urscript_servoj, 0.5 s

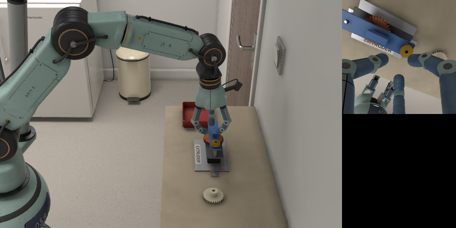R joints -23 25 74 -4 67 105, 521 223 147, 7 4 -100, 16 -99 -3, 33, tips 0 -26 145, 20 11 145, -20 12 144. Torso joints 202. Base. Camera 657 -823 890, -20 81 -55, 97 24 0
servoj([-0.4059, 0.4333, 1.2997, -0.0637, 1.1667, 1.8310])
rq_move(197)
set_thumb([0.000, -0.026, 0.145])
set_index([0.020, 0.011, 0.145])
set_middle([-0.020, 0.012, 0.144])
set_torso([0.202])
set_base([0.000, 0.000, 0.0000])

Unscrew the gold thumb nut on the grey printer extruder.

servoj([-0.3861, 0.5308, 1.1558, -0.0672, 1.2825, 2.1828])
rq_move(184)
set_thumb([0.000, -0.028, 0.147])
set_index([0.024, 0.014, 0.147])
set_middle([-0.024, 0.014, 0.147])
